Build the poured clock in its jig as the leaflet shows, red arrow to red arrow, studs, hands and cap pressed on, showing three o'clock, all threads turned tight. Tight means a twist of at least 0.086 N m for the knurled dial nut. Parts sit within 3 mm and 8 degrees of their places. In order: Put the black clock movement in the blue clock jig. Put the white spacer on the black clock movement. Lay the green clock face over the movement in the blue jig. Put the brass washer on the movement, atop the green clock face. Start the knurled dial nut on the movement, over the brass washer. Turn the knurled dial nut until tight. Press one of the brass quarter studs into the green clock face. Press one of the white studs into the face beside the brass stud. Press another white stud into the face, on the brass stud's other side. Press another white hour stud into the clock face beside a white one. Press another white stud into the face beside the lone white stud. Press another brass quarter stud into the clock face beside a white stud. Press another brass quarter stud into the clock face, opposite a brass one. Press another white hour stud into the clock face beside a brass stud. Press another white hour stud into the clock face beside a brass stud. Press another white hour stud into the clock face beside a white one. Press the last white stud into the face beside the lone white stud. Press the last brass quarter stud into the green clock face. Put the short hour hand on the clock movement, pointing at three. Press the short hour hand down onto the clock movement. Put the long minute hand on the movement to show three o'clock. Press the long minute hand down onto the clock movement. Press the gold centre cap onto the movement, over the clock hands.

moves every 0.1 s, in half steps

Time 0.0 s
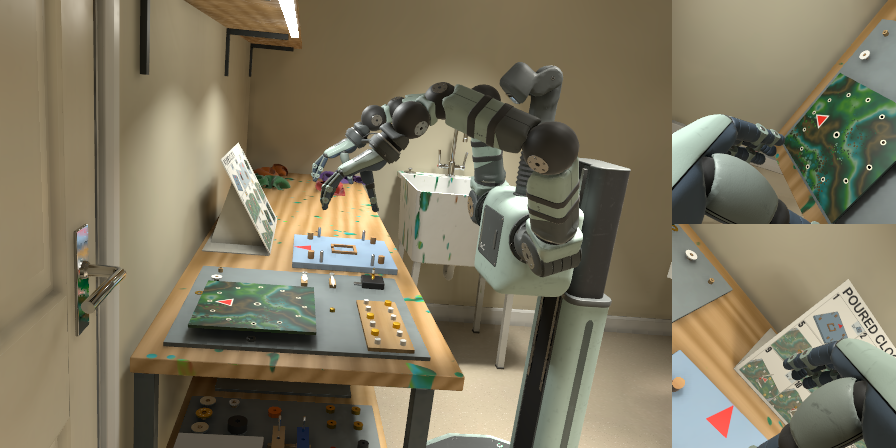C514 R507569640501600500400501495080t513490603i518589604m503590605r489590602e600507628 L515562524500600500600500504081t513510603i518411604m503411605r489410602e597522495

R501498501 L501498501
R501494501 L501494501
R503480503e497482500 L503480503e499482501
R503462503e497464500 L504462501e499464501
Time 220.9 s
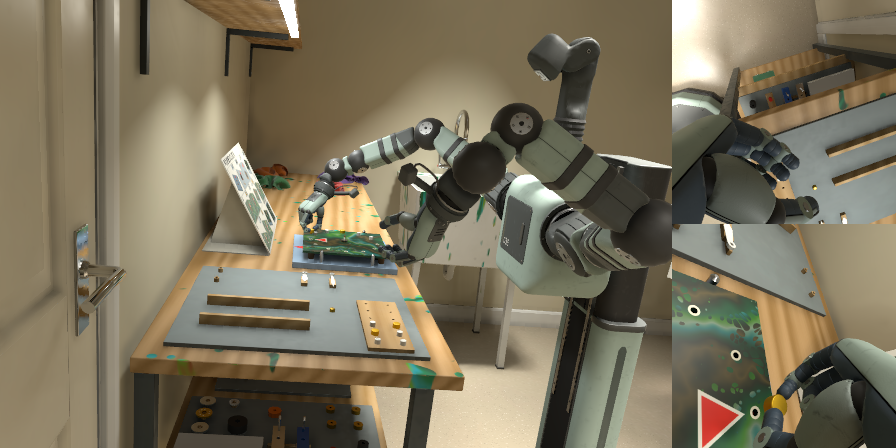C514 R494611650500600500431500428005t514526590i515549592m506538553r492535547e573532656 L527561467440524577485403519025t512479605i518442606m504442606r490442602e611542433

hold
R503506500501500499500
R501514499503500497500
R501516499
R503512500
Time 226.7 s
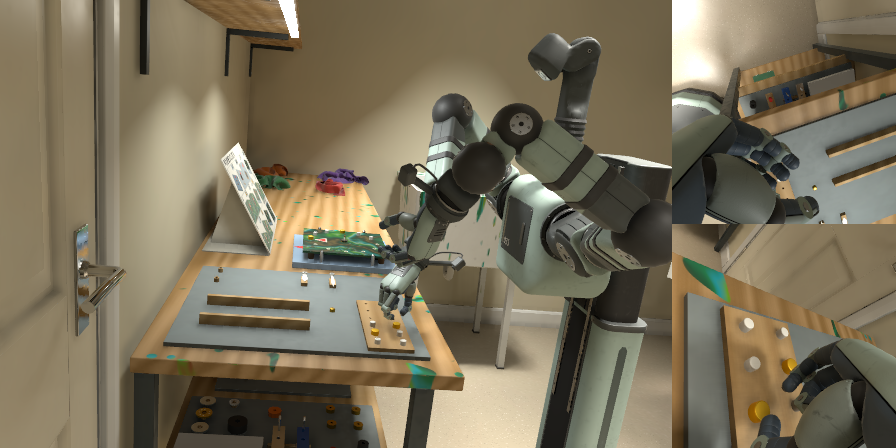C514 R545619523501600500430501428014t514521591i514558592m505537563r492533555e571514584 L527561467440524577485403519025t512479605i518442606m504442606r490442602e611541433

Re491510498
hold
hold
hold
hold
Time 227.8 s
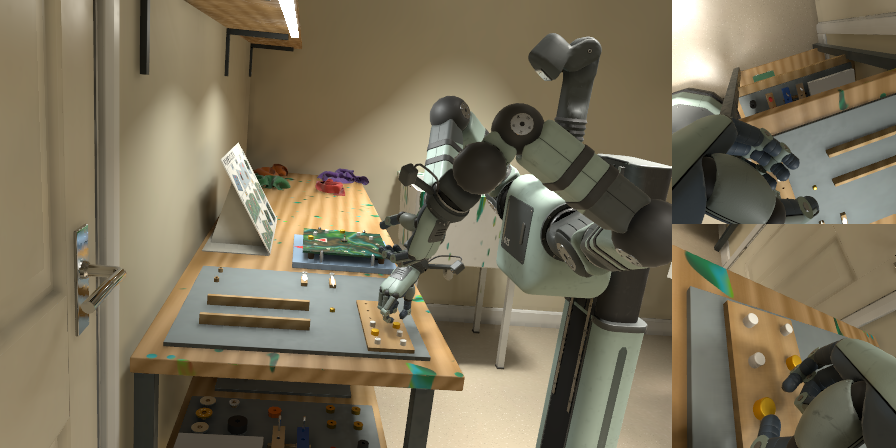C514 R544621523500600500430500428014t514521591i514558592m505537563r492533555e570516583 L527561467440524577485403519025t512479605i518442606m504442606r490442602e611542433

R501516501t501505500i501495500e482520502
R501514501
R503508503i501495500
Ri500495500
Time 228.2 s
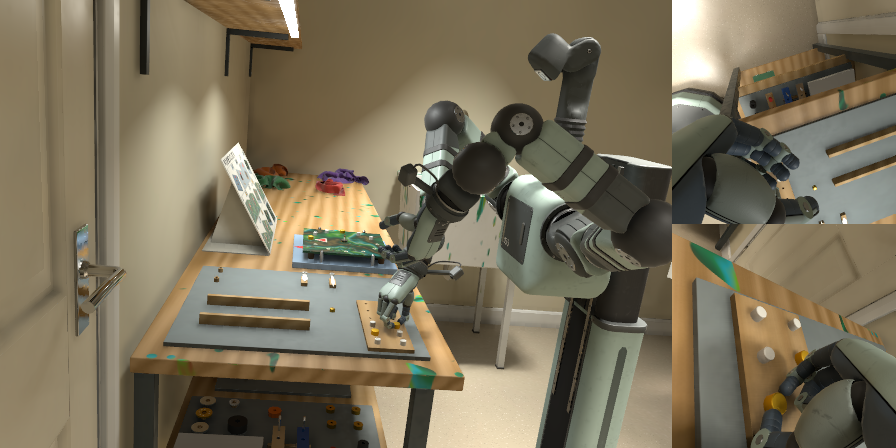C514 R544624523500600500430500428007t515525591i515553592m505537563r492533555e567519584 L527561467440524577485403519025t512479605i518442606m504442606r490442602e611542433

Rt499496500i500495500
Ri500495500
Rt500501499i500499499m500500499
Rt501505498i501497497m500500498r500501499
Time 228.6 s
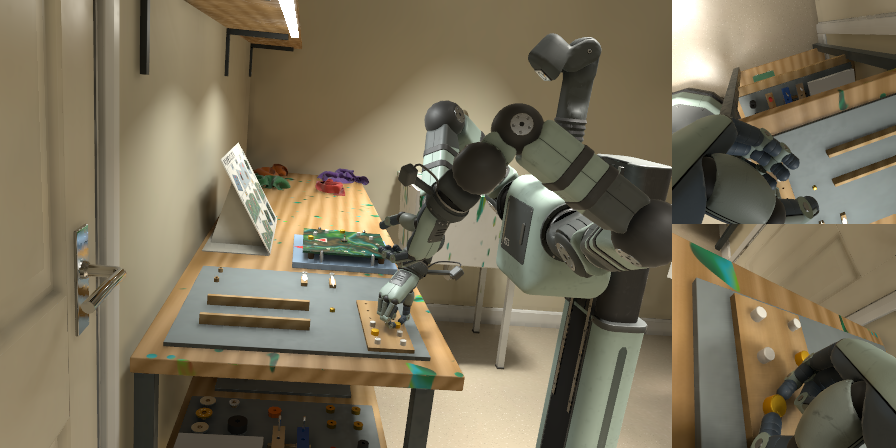C514 R544623523500600500430500428007t514523590i515550592m505537562r492533555e568519583 L527561467440524577485403519025t512479605i518442606m504442606r490442602e611542433

Rt501507498i501496497m500500497r500500497
hold
R501496501t500506498i501494498m500500497r500500498
R501488501r500500498
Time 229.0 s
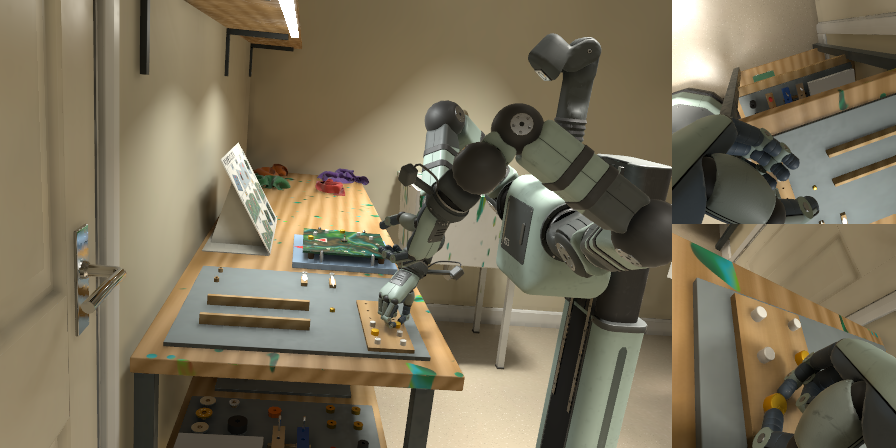C514 R544623523500600500430500428005t514526590i515549591m505537559r492534552e568519584 L527561467440524577485403519025t512479605i518442606m504442606r490442602e611542433

R501474501m500500497r500500498
R503454503t501506498i501493497r500500498
R503438508
R499430534m500500498r500500498
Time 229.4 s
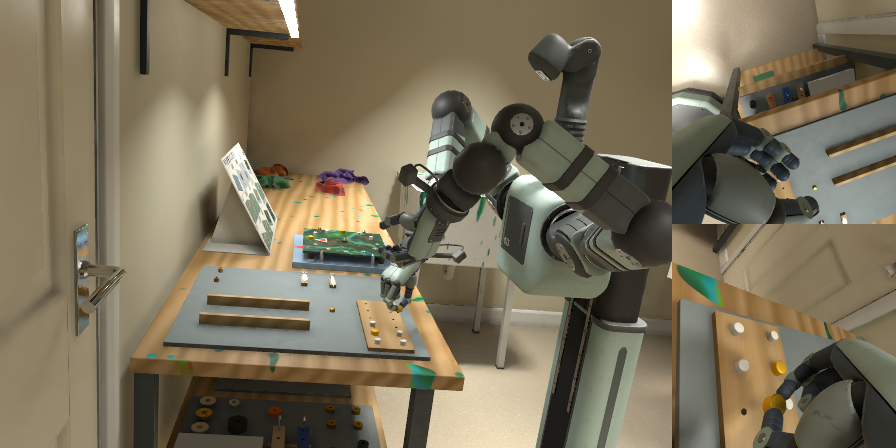C514 R544613525500600500430500428005t515526590i515549592m505537556r492534550e571513587 L527561467440524577485403519025t512479605i518442606m504442606r490442602e611542433

R496436564
R493458591
R491480605m500500498r500501499
R490494610
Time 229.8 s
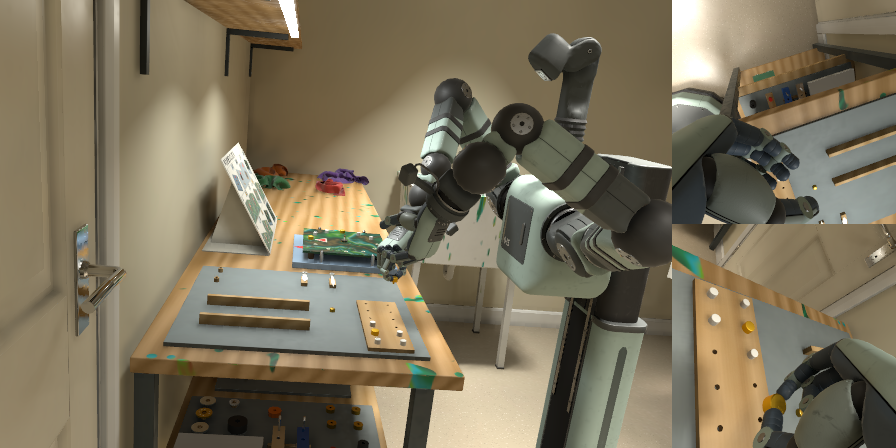C514 R542605545500600500430500428005t515526590i515549592m505537554r492534548e575505607 L527561467440524577485403519025t512479605i518442606m504442606r490442602e611542433

R491498611
R494500611
R494500611m500501499r500501499
R494500611e531524612
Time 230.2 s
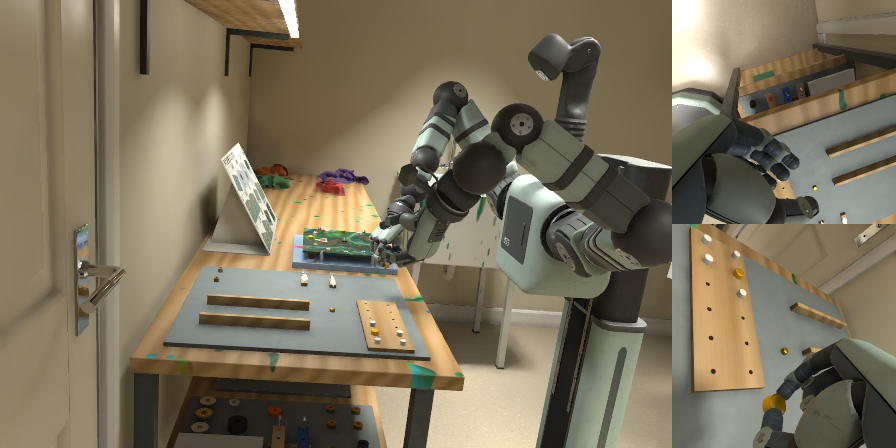C514 R540605569500600500431500428005t515526590i515549592m505538553r492535547e579507630 L527561467440524577485403519025t512479605i518442606m504442606r490442602e611542433

R497498611e541530610
R498498612e552532604
R501500612e561536596
R503500610e568542589
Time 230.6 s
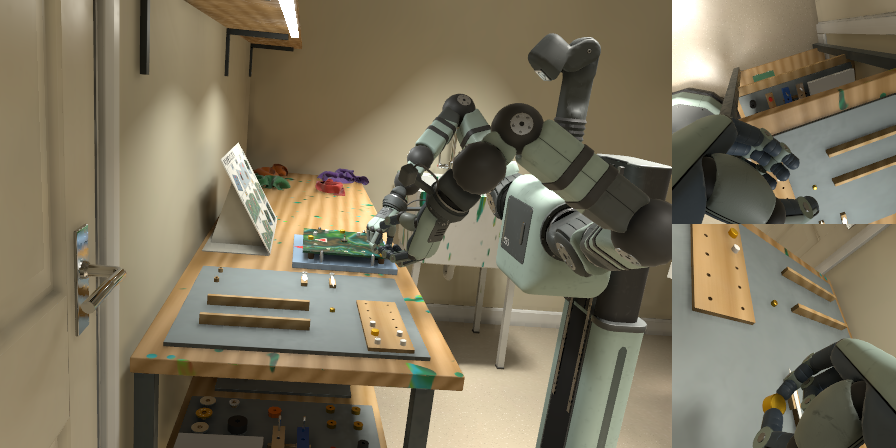C514 R540605593500600499431500428005t515526590i515549592m505538552r492536547e591514654 L527561467440524577485403519025t512479605i518442606m504442606r490442602e611542433

R504500606
R503500586e558544558
R505500563e541580565
R504498552e529630578
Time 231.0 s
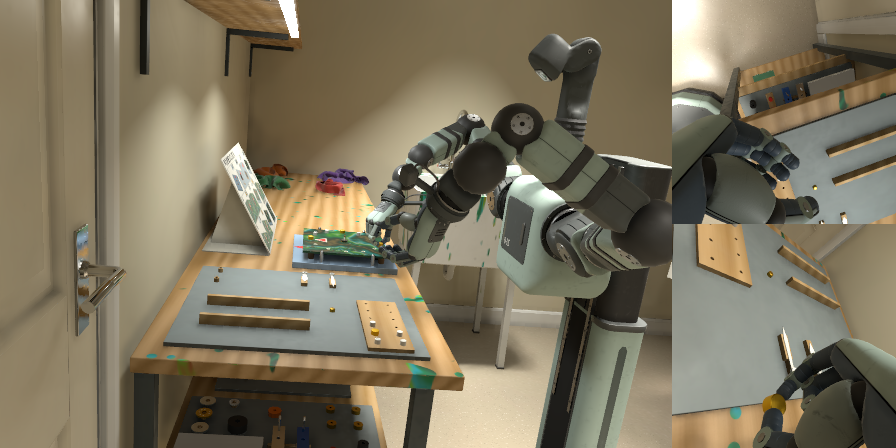C514 R541605610500600499431499428005t515526590i515549592m505538552r492536547e604528671 L527561467440524577485403519025t512479605i518442606m504442606r490442602e611542433

R503498557e523642564
R505498575e525642541
R507498590
R509498603
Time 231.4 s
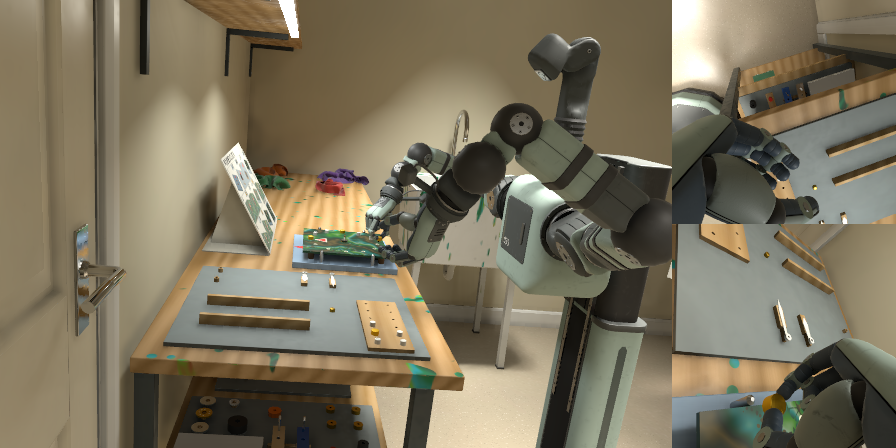C514 R541605627499600499431499428005t515526590i515549592m505538552r492536547e610561682 L527561467440524577485403519025t512479605i518442606m504442606r490442602e611542433

R511500610e526574502
R511506604e527536500
R510512593e527514500
R506520570e521504500
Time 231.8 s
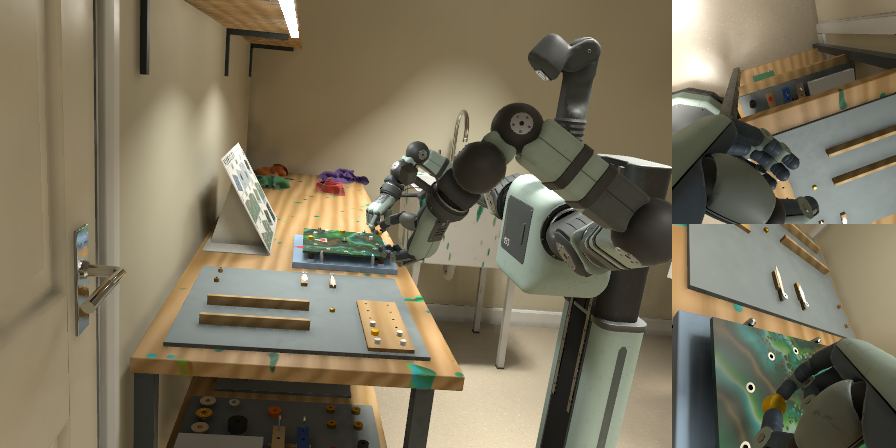C514 R543607648500600499431499428005t515526590i515549592m505538552r492536547e616574682 L527561467440524577485403519025t512479605i518442606m504442606r490442602e611542433

R505530545e516502501
R503524524e510498501
Re503500500
hold
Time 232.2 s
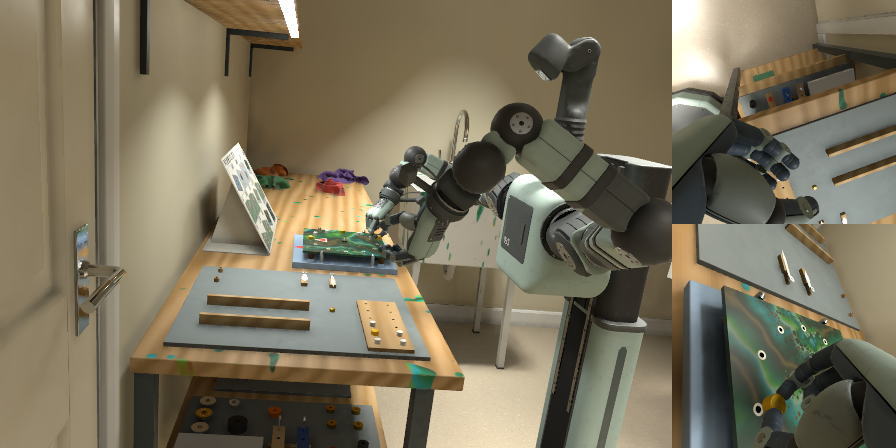C514 R543612652500600500431500428005t515526590i515549592m505538552r492536547e619574682 L527561467440524577485403519025t512479605i518442606m504442606r490442602e611542433

hold
hold
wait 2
R503498497
hold
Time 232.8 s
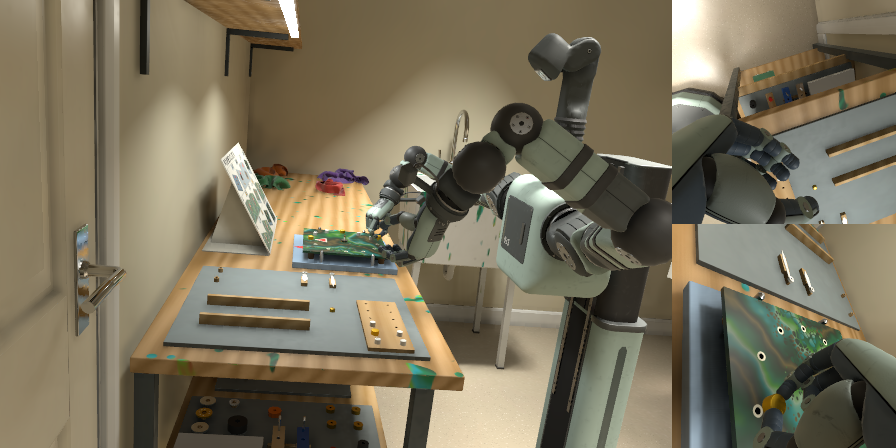C514 R543611652500600500431500428005t515526590i515549592m505538552r492536547e619574682 L527561467440524577485403519025t512479605i518442606m504442606r490442602e611542433

hold
R500502500
R499508501499500499500
R501512501e504492501
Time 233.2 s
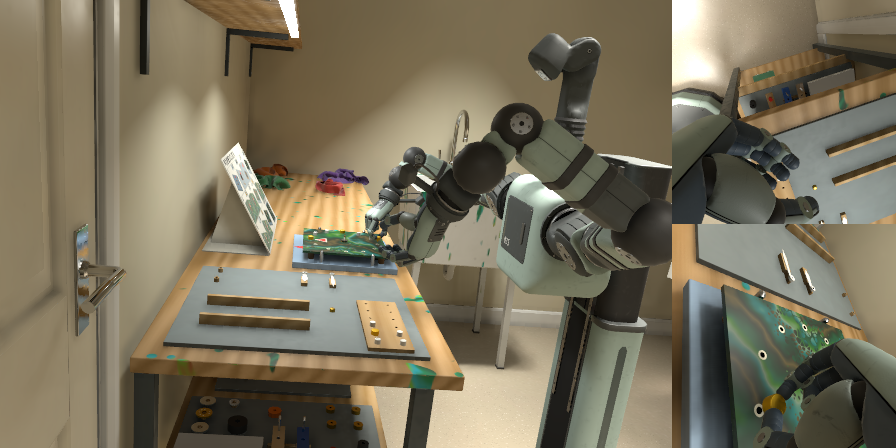C514 R543613652500600499431500428005t515526590i515549592m505538552r492536547e618574682 L527561467440524577485403519025t512479605i518442606m504442606r490442602e611542433

R501512501e507492501
R501508499
R501506499
hold
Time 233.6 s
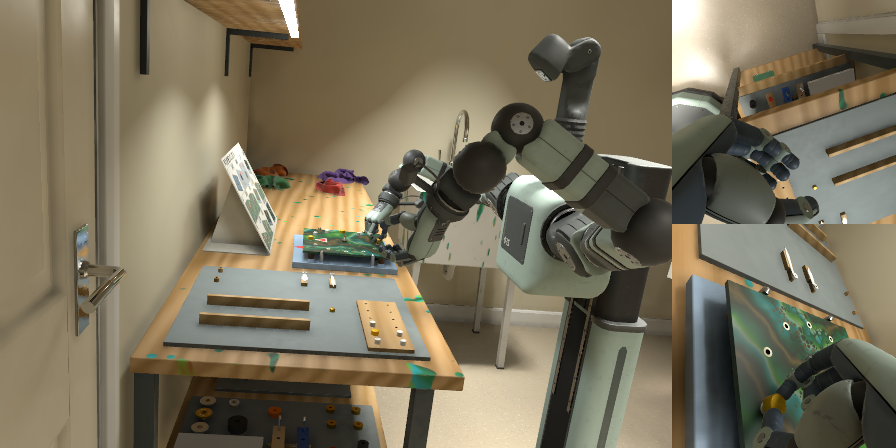C514 R543614652500600499431500428005t515525590i515549592m505538552r492536547e619573682 L527561467440524577485403519025t512479605i518442606m504442606r490442602e610542433

hold
hold
Rt500512495i502488492m500500501r500500501
R503504500t501519490i504482487
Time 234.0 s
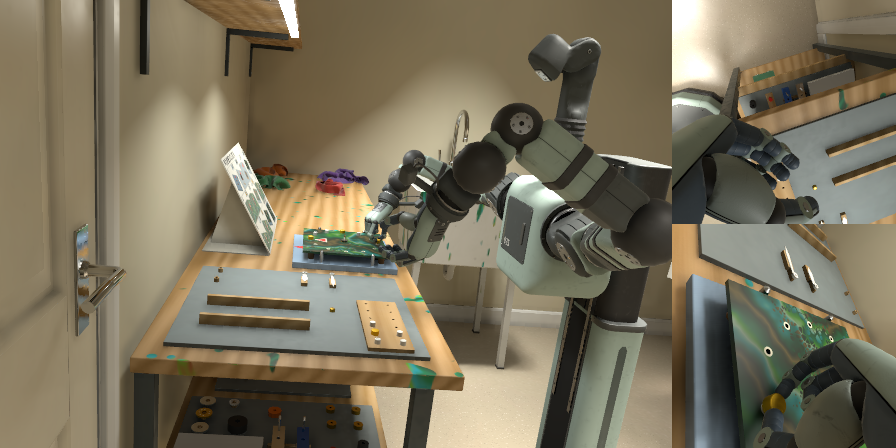C514 R543615652500600499431500428005t514526590i517549592m505538552r492536547e619573682 L527561467440524577485403519025t512479605i518442606m504442606r490442602e610542433

R503508500t503522487i504479484
R503512500t504523486i502479483
R501516501r500501499
R501520501
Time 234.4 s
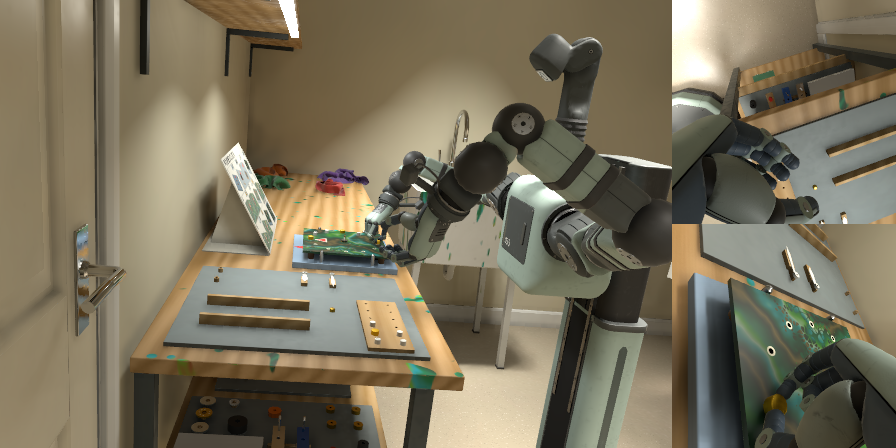C514 R543616652500600499431500428005t513526590i515549592m505538553r492536547e620574682 L527561467440524577485403519025t512479605i518442606m504442606r490442602e610542433

hold
hold
R501506501
R501500501
R501500501
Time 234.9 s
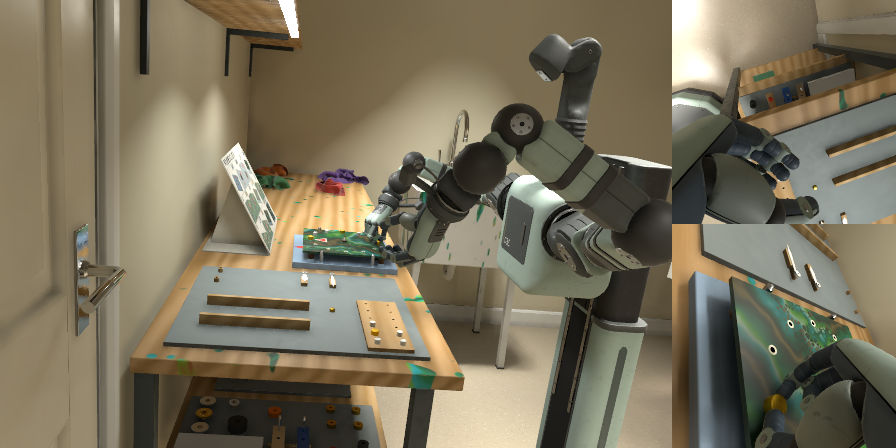C514 R543616652501600499431500428005t513526591i515549592m505538553r492537547e620574682 L527561467440524577485403519025t512479605i518442606m504442606r490442602e610542433

hold
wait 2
R501500501t503519489i503483488
R501498501t501507497i501493497
R501496501t500499500i499500500
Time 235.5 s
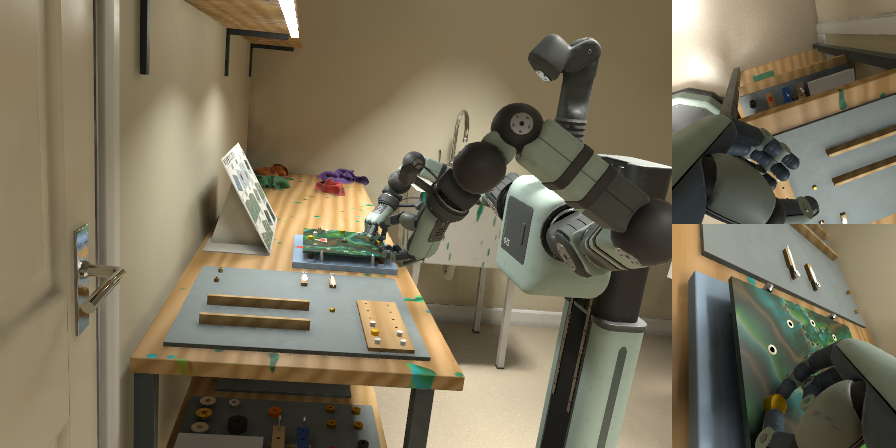C514 R543616652501600499431500428005t513526591i516549592m505538553r492537547e620574682 L527561467440524577485403519025t512479605i518442606m504442606r490442602e610542433

R501492499i500501500
R501474493t500498500
R500454479t500500499
R498452449t500498500i499503500m500499503r500499503
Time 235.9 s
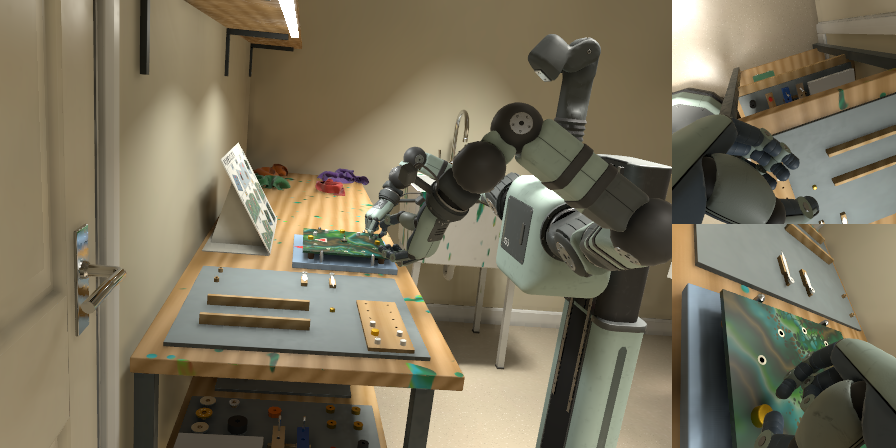C514 R543611650500600499430500428007t513525590i516550592m505538553r492537547e618572682 L527561467440524577485403520025t512479605i518442606m504442606r490442602e610542433

R495460420t501496500i499507499m500499506r500499504
R492476404t501497500m500499506r500499504
R492490398t501499500m500500505r500499504
R494498397i500501500m500500503r500499504
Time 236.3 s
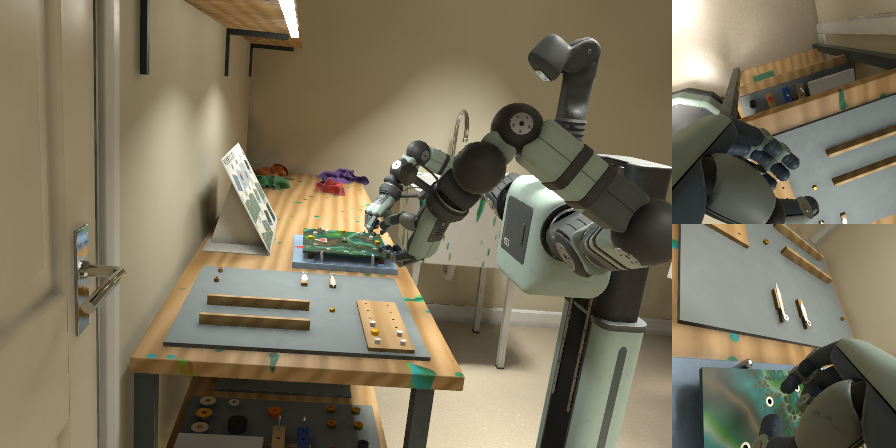C514 R541605631501600500431500428012t514521590i515557591m505537560r492535552e612564682 L527561467440524577485403519025t512479605i518442606m504442606r490442602e610542433

R494498397m500500502r500499504
R491498397499500501500t500501500
R491500397m500500501
R492500396
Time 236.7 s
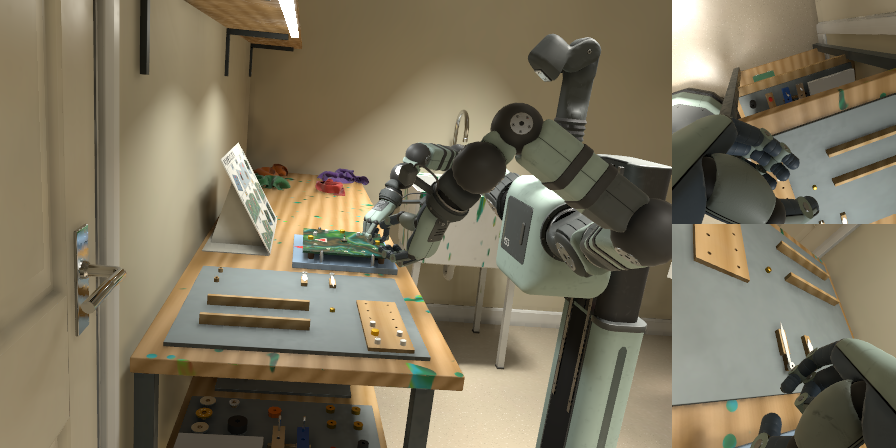C514 R539605608501600500431500428011t514522590i515557591m505537562r492534555e599549677 L527561467440524577485403519025t512479605i518442606m504442606r490442602e610542433

R492498396
R492498396
R494500397
R494500397
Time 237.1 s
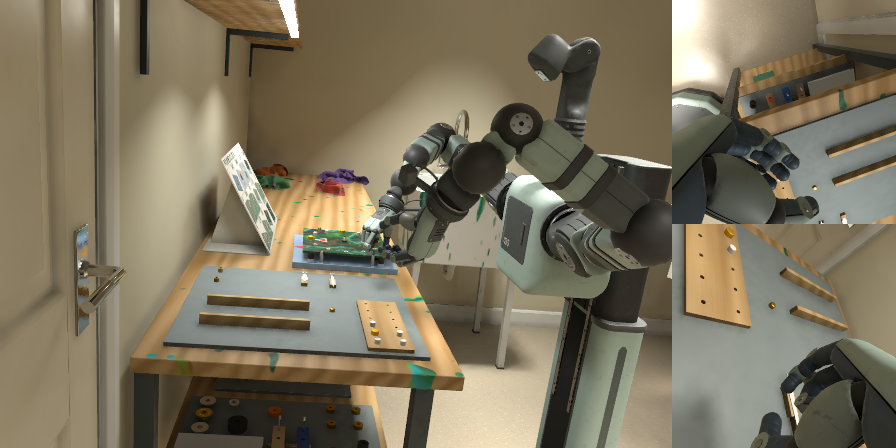C514 R537605585501600500431500428011t514522590i515557591m505537562r492534555e580534663 L527561467440524577485403519025t512479605i518442606m504442606r490442602e611542433

R494498397e425464407
R494498397e432472403
R494498397e441476398
R492498398e452482395
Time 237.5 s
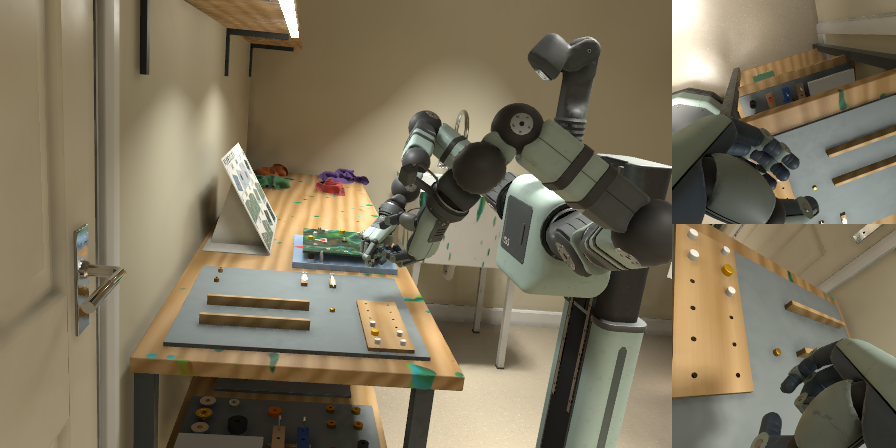C514 R535605562501600500431500428011t514522590i515557591m505537562r492534555e566527641 L527561467440524577485403519025t512479605i518442606m504442606r490442602e611542433

R492498398e461488394
R494498400500500503500e468494395
R494502403
R493512407
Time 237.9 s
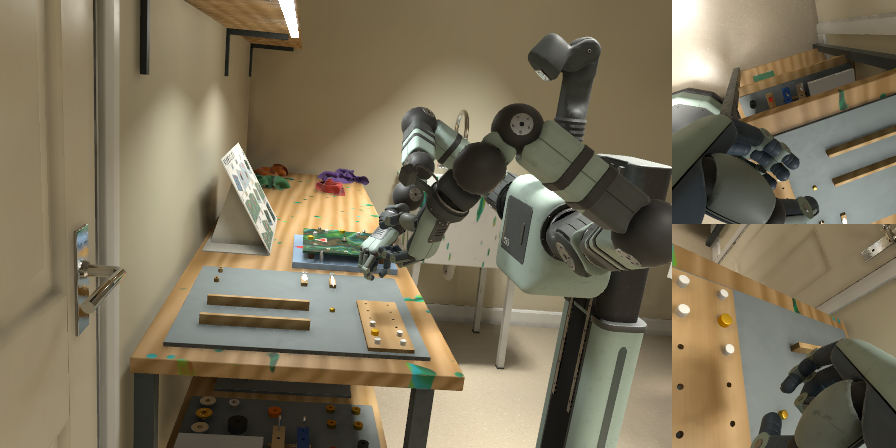C514 R533605539500600500430500428011t514522590i515557591m505537562r492534555e558525618 L527561467440524577485403519025t512479605i518442606m504442606r490442602e611542433

R495524417
R497536438
R498546460
R499550480
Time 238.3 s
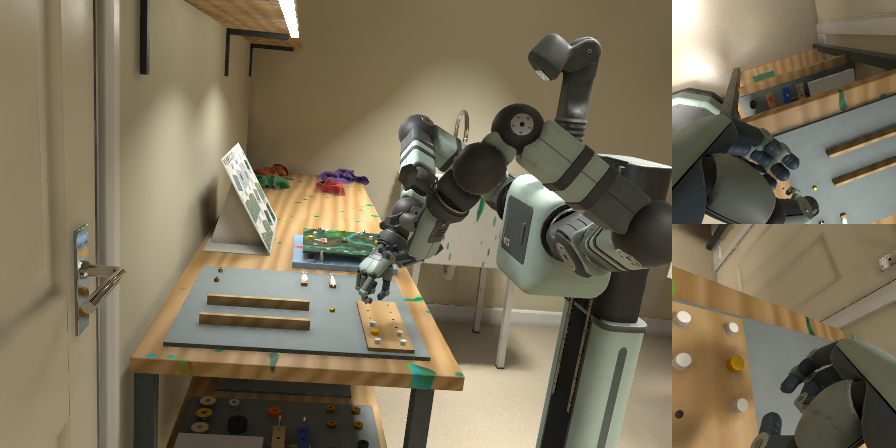C514 R532613524500600500430500428011t514522590i515557591m505537562r492534555e555530602 L527561466440524577485403519025t512479605i518442606m504442606r490442602e611542433

R500546492
R501528499
hold
hold
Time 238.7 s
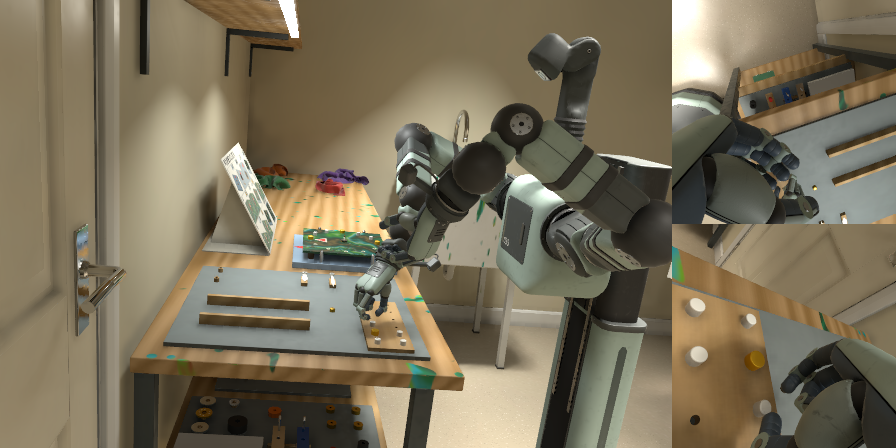C514 R532620523500600500430500428011t514522590i515557591m505537562r492534555e554534599 L527561467440524577485403519025t512479605i518442606m504442606r490442602e611542433

R501498501
R501500501
R503506500
R503512500t501501500i500499500
R503516500t500504500i500495500
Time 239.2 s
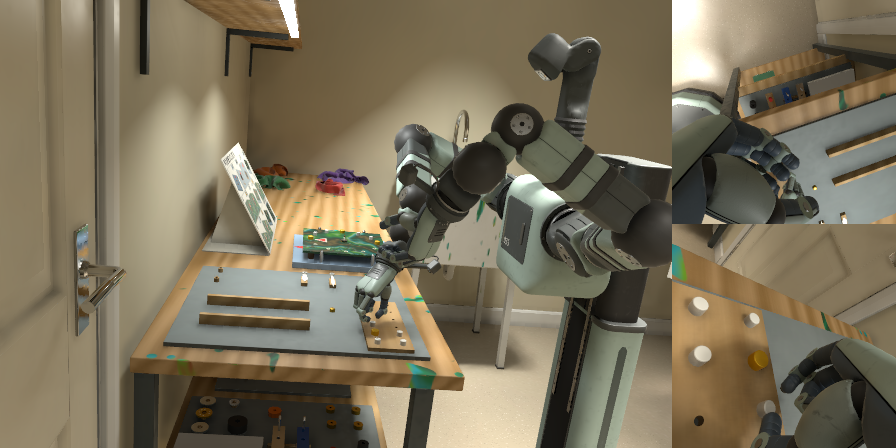C514 R532621522500600500430500428011t514523590i515556591m505537562r492534555e553535599 L527561467440524577485403519025t512479605i518442606m504442606r490442602e611542433

R504514501t500504500
R503508503t500504500i500495500
Ri500495500
Ri500495500
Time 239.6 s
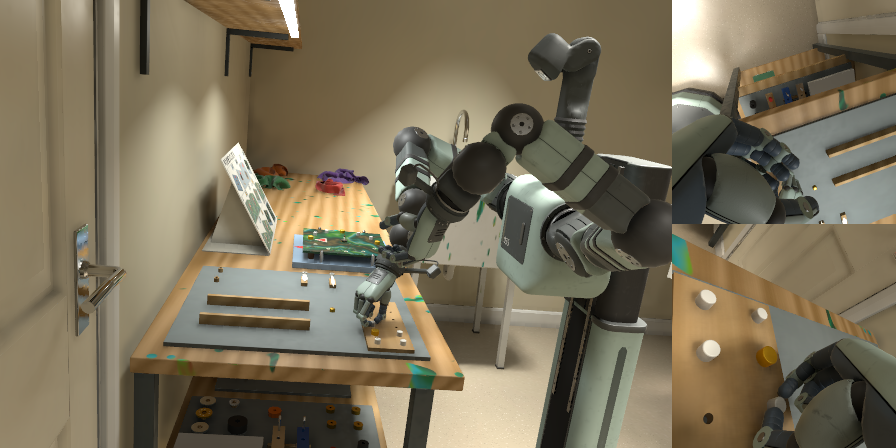C514 R532623522500600500430500428004t514527591i515551592m505537562r492534555e553536598 L527561467440524577485403519025t512479605i518442606m504442606r490442602e611542433

Rt500502500i501495500
Rt500499499i500499499
Rt500501498i500498498m500500499r500500499
Rt501504497i501496497m500500497r500500497
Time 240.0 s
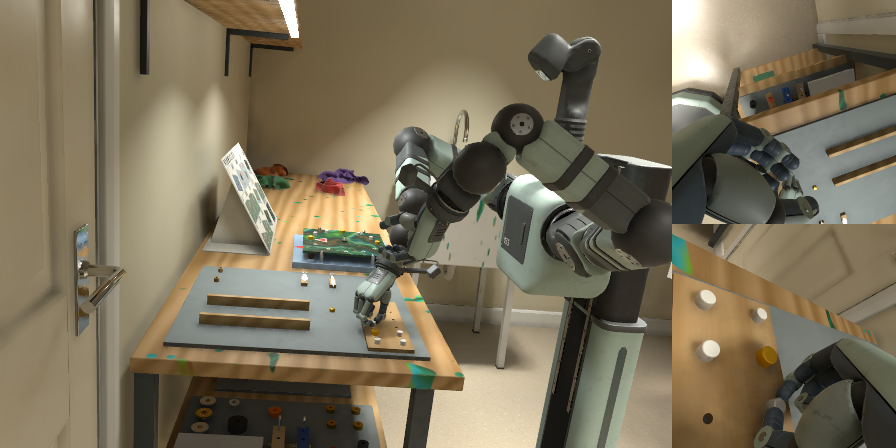C514 R532623522500600500430500428003t514527590i515548591m505537562r492534555e553536598 L527561467440524577485403519025t512479605i518442606m504442606r490442602e611542433

Rt501505498
Rt501506498i501494498m500500497
Rm500500497r500500498
Rr500500498
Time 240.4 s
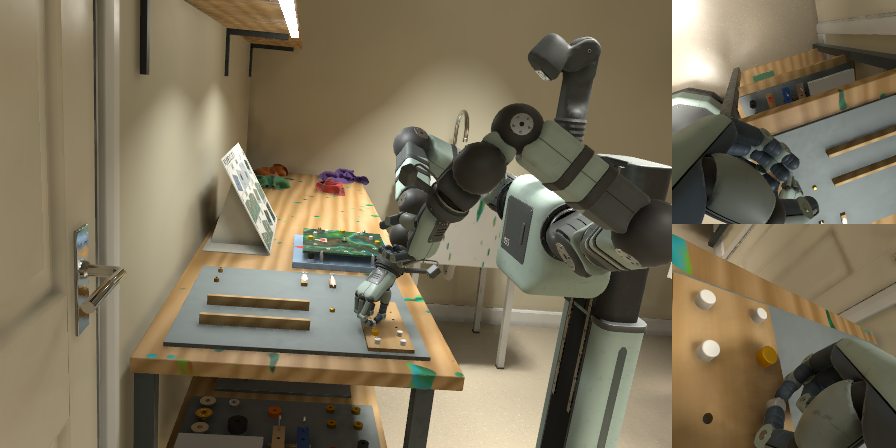C514 R532623522500600500430500428002t515527590i516548592m505537558r492534552e553536598 L527561467440524577485403519025t512479605i518442606m504442606r490442602e611542433

R502500504t501506498i501494497m500500497r500500498
Rr500500498
hold
Rm500500498r500500498
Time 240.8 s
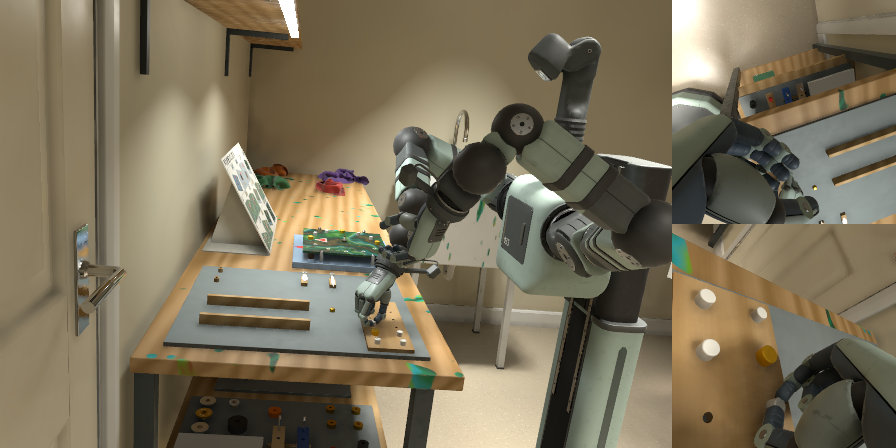C514 R532623522500600500430500428002t515528590i515547592m505537555r492534550e553536599 L527561467440524577485403519025t512479605i518442606m504442606r490442602e611542433

hold
R503494503e497506503
R503484503m500501499r500501499
R503468503
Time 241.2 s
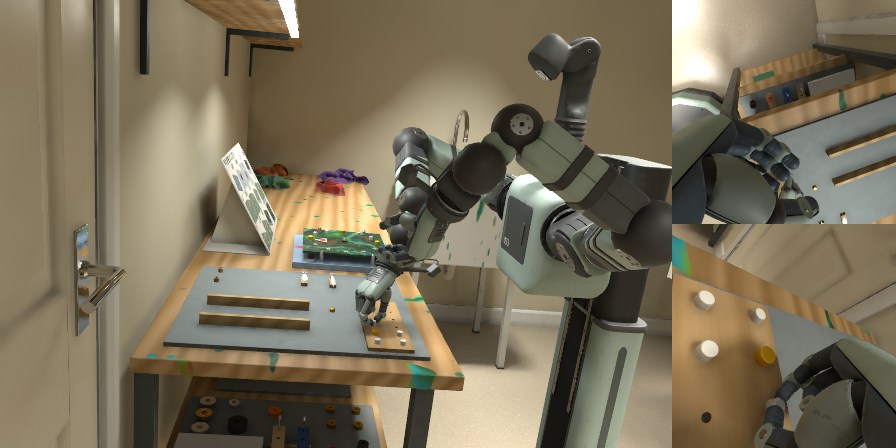C514 R532622523500600500430500428002t515528590i515548592m505537554r492534548e553536599 L527561467440524577485403519025t512479605i518442606m504442606r490442602e611542433

R501448501
R498436514r499501499
R492430539
R485442564
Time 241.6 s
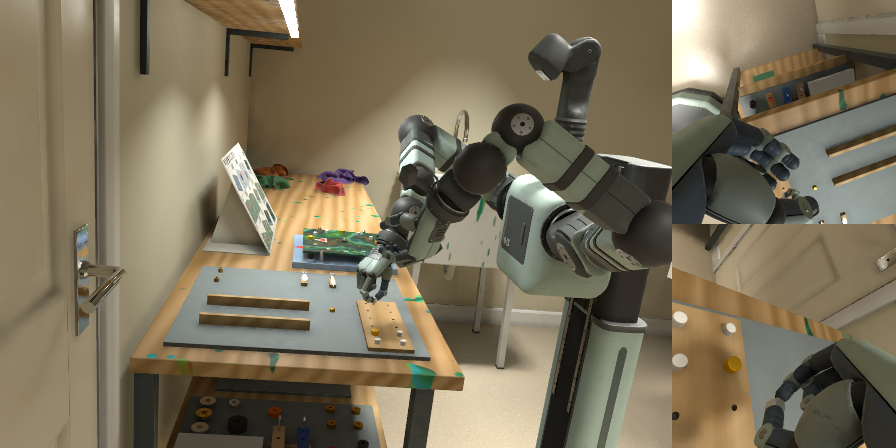C514 R531609526499600500430500428002t515528590i515548592m505538553r491536547e556528605 L527561466440524577485403519025t512479605i518442606m504442606r490442602e611542433

R476466586
R474486598e507504593
R474494600
R474500600
